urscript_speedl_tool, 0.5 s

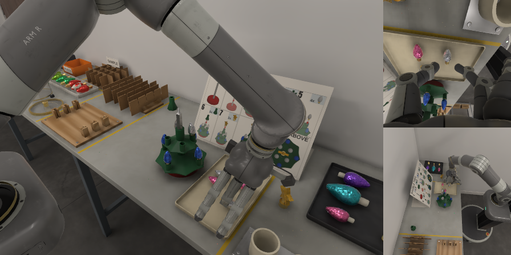R 99 503 435, -23 96 15, -56 0 -83, 36, tips 0 -31 176, 30 125 157, 0 28 178, -30 125 157. Base. Camera 571, -1 56 83, 100 2 0

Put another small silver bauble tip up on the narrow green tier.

speedl(in_tool([0.003, 0.001, 0.012, 0.00, -0.01, 0.00]), a=5)
rq_move(203)
set_thumb([0.000, 0.003, -0.002])
set_index([0.000, 0.000, 0.000])
set_middle([0.000, -0.006, -0.002])
set_ring([0.000, 0.000, 0.000])
set_base([0.000, 0.000, 0.000])
